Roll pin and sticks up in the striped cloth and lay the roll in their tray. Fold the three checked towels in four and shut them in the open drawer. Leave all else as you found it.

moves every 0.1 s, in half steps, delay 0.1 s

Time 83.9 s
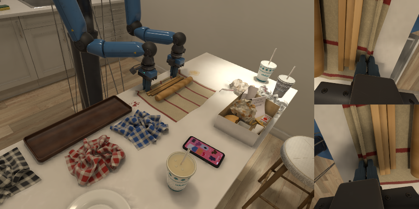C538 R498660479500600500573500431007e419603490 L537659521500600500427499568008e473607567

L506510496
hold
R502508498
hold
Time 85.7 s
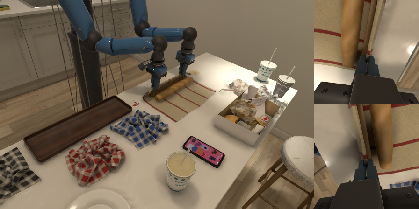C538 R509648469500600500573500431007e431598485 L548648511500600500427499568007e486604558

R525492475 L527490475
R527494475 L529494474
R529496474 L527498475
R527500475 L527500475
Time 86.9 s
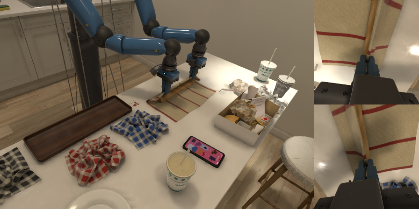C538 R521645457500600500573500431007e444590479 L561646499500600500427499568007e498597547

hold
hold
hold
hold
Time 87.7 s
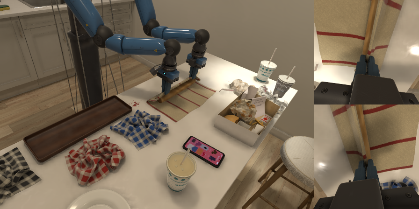C538 R521646457500600500573500431007e444590479 L561646499500600500427500568007e498597547

hold
R504500496 L504500496
R508500492 L508502492
R513502487 L513502487
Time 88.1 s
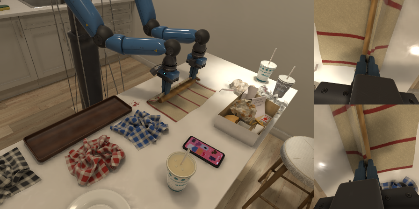C538 R522646456500600500573500431007e445589478 L561646498500600500427500568007e499597547

R517504485 L515502485
R519504483 L517504483
R517506483 L519504483
R517506483 L517506483
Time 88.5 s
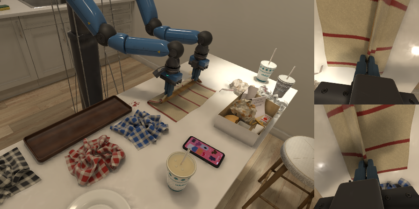C538 R526647453500600500573500431007e450585476 L565647495500600500427499568007e503594543

R517506483 L517506483
R515504487 L513506487
R510504491 L510504491
L504502496
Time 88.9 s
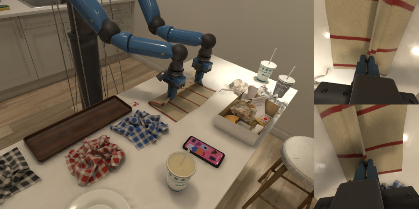C538 R529648450500600500573500431007e454581474 L568648492500600501427499568007e506592541

hold
hold
hold
hold
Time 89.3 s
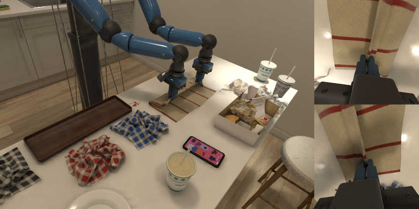C538 R529648449500600500573500431007e454581474 L569648491500600500427500568007e506591541

hold
hold
hold
hold
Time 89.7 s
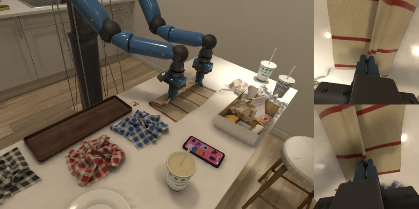C538 R529648449500600500573500431007e454581474 L569649491500600500427500568007e506592541

R500500500500500500511 L500498500500500500511
R502500498500500500525 L502498500500500500525
R506500496 L504498498
R508498494 L506500494
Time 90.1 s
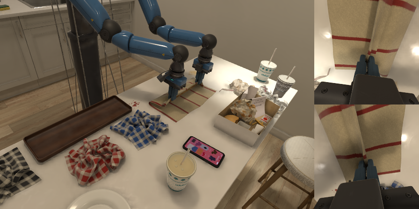C538 R530648449500600500573500431007e454581473 L569648491500600500427500568020e507591540

R508498492 L508498492
R508498492 L510498491
R508496492 L510496491
R508492492 L508492492
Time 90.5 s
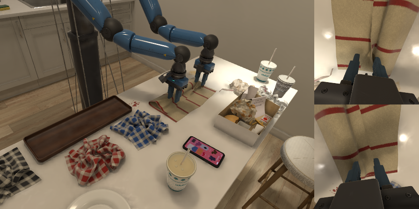C538 R531648447500600500573500431032e457578472 L571648489500600501427499568032e509589539

R506488494 L506488494
R504482496500500500518 L504482496498500500518
R500474502 L498474502
R492470508498500500540 L492470508500500500540
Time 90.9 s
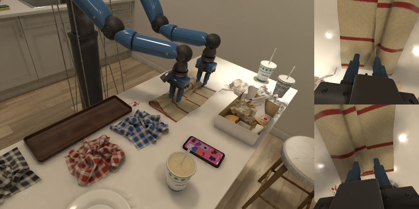C538 R533645446500600500573500431032e457577472 L572645488500600500427500568032e509589538

R483472515498500500540 L485472515500500500540
R477476521500500500540 L477476521500500500540
R473484525500500500539 L471484526500500500540
R473492525 L473492525502500500536
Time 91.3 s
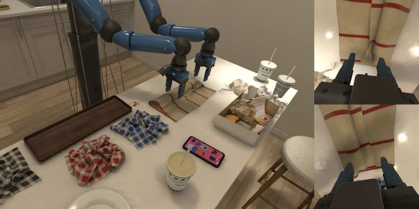C538 R529639450500600499573499431077e452583475 L568639492500600499427500568065e505592542

R483498515 L485498515
hold
hold
L500500500
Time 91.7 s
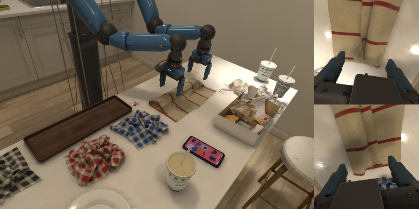C538 R526639452500600499573499431094e450585476 L565639494500600500427500568094e504594543

R500500500
hold
hold
hold
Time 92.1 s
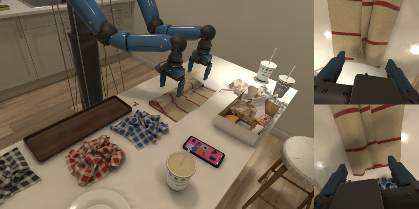C538 R526639452500600499573499431094e450585476 L565639494500600500427500568094e504594543

R494498494502500498500 L496496494494500494500
R489498485504500498500 L491490490489500489500
R483496477506500496500 L485484487485498483500
R479494473506498494500 L481478483479496477500
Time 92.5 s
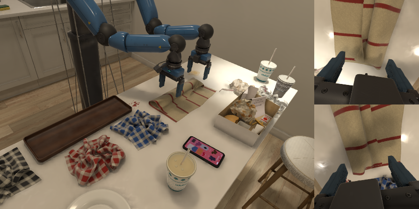C538 R525639450501600501573500431094e448587474 L564637493506600495427508568094e499597546

R476494469508500494500 L481478481477496473500
R476496471508500494500 L481480481477498473500
R479496473508500494500 L481482481477498475500
R482498473506500494500 L483484483479496475500
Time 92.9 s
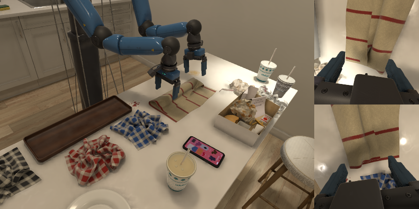C538 R520638444506600507573500432094e443589471 L560633489525594478430533563094e487603553

R485498475506500494500 L483486481479498475500
R485498477508500494500 L483490481477498475500
R485498479508500494500 L481492481477498475500
R487498481506500494500 L481492479479496473500
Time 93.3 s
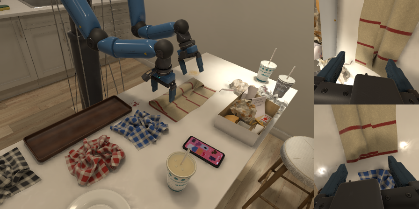C538 R516637438511599512573500432094e439590468 L556630485543583464437556553094e477606562

R489498483508500492500 L479494477479496473500
R491500484510500491500 L477496477479498473500
R493502484510500491500 L477496477481498473500
R493500484510500491500 L477496477481496473500
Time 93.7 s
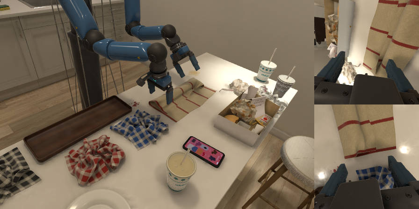C538 R514637434517597518573500432094e437591465 L552629480559566453449575541094e468607570

R493502486510500491500 L477496477479496473500
R493502486508500492500 L477496479479498473500
R495502488508500492500 L479498481479498473500
R495504488510500491500 L481500483479496473500
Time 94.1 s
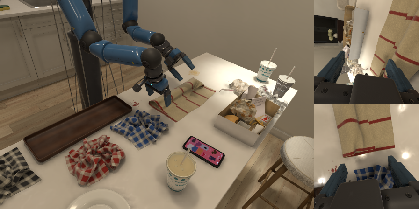C538 R513638431523594525573500432094e434592463 L547628475572544446465590527094e464607576

R497506488509500489500 L485498485479496473500
R497504488509500489500 L487500487481498473500
R497506490510500491500 L492504492481498475500
R500506492510500491500 L496506496483498481500
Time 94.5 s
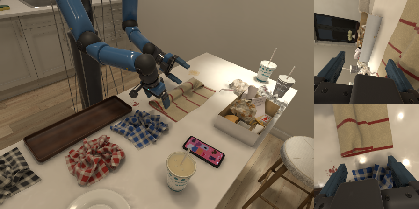C538 R512639429530590532573499432094e432591461 L544628472580520443484598512094e464607577

R502504496508500494500 L498514498491500488500
R502504498506500496500 L500518500
L500514502
R500500500
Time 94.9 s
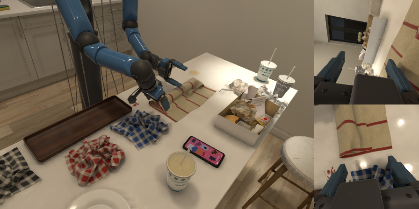C538 R512640428534587536573500432094e432591459 L543632471581511442492599506094e465607576

hold
L500498500
hold
L504502498
L508504496
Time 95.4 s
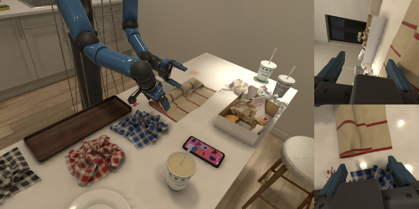C538 R512640428534587536573500432094e432591459 L543632471581511443491599506094e465607576

L508504494
L506504494
L504506496
L500506500
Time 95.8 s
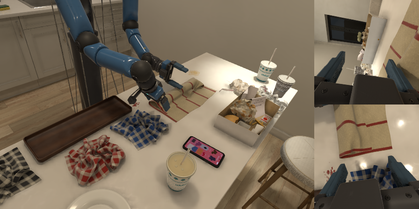C538 R512640428534587536573500432094e432591459 L545633470581511443491599506094e466607574

L498506502
L498508500
L500508500
L500506500
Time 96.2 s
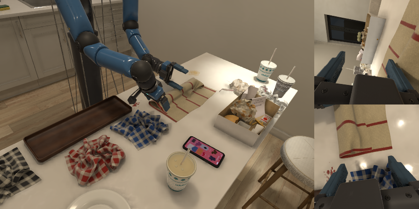C538 R512640428534587536573500432094e432591459 L545635470581511443492599506094e466607574

L500506500
L500508500
L500498502
L500498502
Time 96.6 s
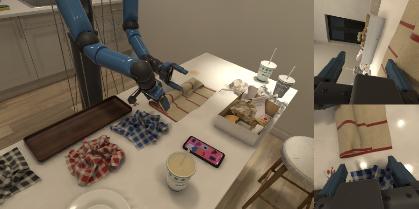C538 R512640428534587536573500432094e432591459 L545635470581510443492599506093e466607574

hold
hold
hold
hold
